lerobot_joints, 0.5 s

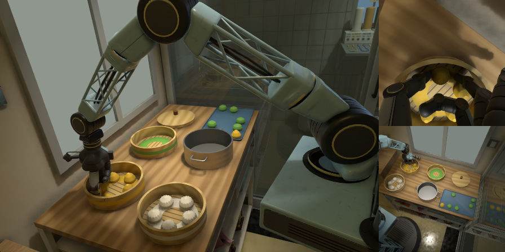R joints -28 49 -12 90 15 36 56, 787 264 37, 11 4 -99, 67 -74 4, 53, tips 0 -38 176, 30 128 154, 0 38 178, -30 -25 119. Torso joints 486. Camera 11 672 654, 55 -70 -45, -81 -58 -8
{"j1.pos": -27.9, "j2.pos": 48.9, "j3.pos": -11.9, "j4.pos": 89.8, "j5.pos": 15.4, "j6.pos": 36.1, "j7.pos": 56.0, "grip.pos": 35, "thumb_x.pos": 0.0, "thumb_y.pos": -38.2, "thumb_z.pos": 175.6, "index_x.pos": 30.3, "index_y.pos": 128.0, "index_z.pos": 153.9, "middle_x.pos": 0.0, "middle_y.pos": 38.0, "middle_z.pos": 178.2, "ring_x.pos": -30.3, "ring_y.pos": -25.3, "ring_z.pos": 119.3, "t1.pos": 485.9}

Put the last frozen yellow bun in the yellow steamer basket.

{"j1.pos": -28.3, "j2.pos": 47.8, "j3.pos": -12.1, "j4.pos": 90.1, "j5.pos": 15.2, "j6.pos": 36.8, "j7.pos": 56.4, "grip.pos": 35, "thumb_x.pos": 0.0, "thumb_y.pos": -38.3, "thumb_z.pos": 175.5, "index_x.pos": 30.3, "index_y.pos": 128.3, "index_z.pos": 153.5, "middle_x.pos": 0.0, "middle_y.pos": 38.1, "middle_z.pos": 178.1, "ring_x.pos": -30.3, "ring_y.pos": -25.2, "ring_z.pos": 119.2, "t1.pos": 486.1}
